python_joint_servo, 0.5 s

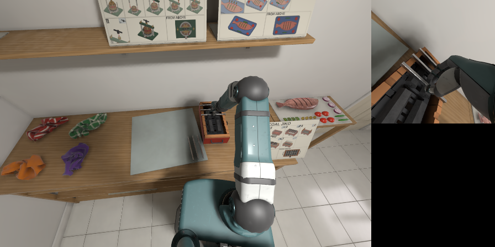R joints -4 55 95 -8 -7, 684 52 164, 3 -7 -100, 99 16 2, 17, tips 15 31 124, 22 63 126, 4 62 125. Torso joints 852. Base. Head 7 55. Camera 12 181 953, 57 7 -82, 12 -99 0
arm.servo_j([-0.066, 0.960, 1.660, -0.148, -0.119])
arm.gripper.move(0.017)
arm.move_thumb(0.015, 0.031, 0.124)
arm.move_index(0.022, 0.063, 0.126)
arm.move_middle(0.004, 0.062, 0.125)
torso.move(0.852)
base.move(0.000, 0.000, 0.000)
head.move(0.120, 0.961)

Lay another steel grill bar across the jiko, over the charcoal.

arm.servo_j([-0.202, 0.845, 2.201, -0.776, -0.061])
arm.move_index(0.021, 0.062, 0.126)
